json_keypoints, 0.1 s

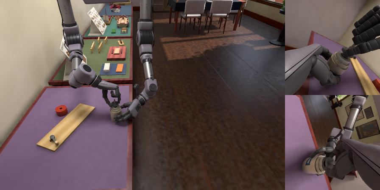R 373 -37 118, 42 17 -89, -26 96 6, 21, tips 16 20 124, 22 67 125, 5 45 62, -12 43 56, -28 41 51. L 374 -33 40, -16 -91 -37, -98 18 0, 56, tips 15 -12 124, 24 -83 125, 5 -84 125, -12 -43 56, -28 -40 51. Base. Camera 1152 -79 706, -79 20 -58, 24 97 -1
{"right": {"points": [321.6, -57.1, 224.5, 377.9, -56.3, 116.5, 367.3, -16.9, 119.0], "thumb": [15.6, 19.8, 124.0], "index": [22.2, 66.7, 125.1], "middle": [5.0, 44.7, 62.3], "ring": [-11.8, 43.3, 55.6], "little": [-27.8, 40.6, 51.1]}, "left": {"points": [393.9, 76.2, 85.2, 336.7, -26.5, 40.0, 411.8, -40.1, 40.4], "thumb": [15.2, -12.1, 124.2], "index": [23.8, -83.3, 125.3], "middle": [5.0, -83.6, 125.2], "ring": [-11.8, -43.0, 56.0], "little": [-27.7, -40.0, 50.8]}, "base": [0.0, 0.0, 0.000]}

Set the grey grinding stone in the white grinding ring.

{"right": {"points": [321.6, -57.1, 219.4, 375.9, -49.0, 112.0, 369.3, -24.2, 113.6], "thumb": [18.1, 34.8, 120.9], "index": [21.2, 53.8, 121.4], "middle": [5.0, 44.7, 62.2], "ring": [-11.7, 43.4, 55.6], "little": [-27.7, 40.7, 51.1]}, "left": {"points": [394.0, 76.2, 85.2, 344.1, -27.8, 40.2, 404.6, -38.8, 40.4], "thumb": [17.0, -27.9, 122.2], "index": [23.8, -76.0, 125.1], "middle": [5.0, -76.1, 124.1], "ring": [-11.7, -43.1, 56.0], "little": [-27.3, -39.3, 51.4]}, "base": [-0.1, 0.2, 0.000]}
